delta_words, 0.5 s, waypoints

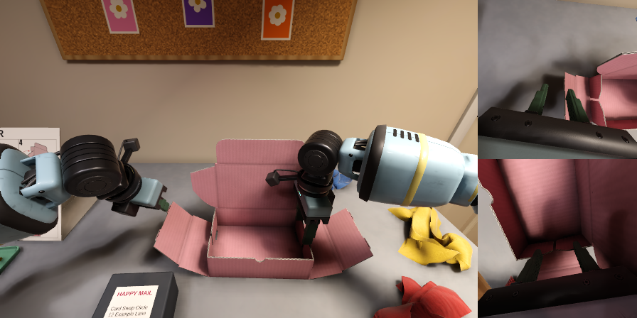R 156 404 346, 1 100 1, 0 -1 100, 60. L -197 349 366, 11 86 51, 98 1 -22, 36. Base. Head 0 31. Camera 483, 0 52 85, 100 0 0

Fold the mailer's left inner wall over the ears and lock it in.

R right 1 down 12 away 1 tipnear 1 open 1 L left 45 down 44 away 16 ccw 13 tipright 1 open 4 B500500500
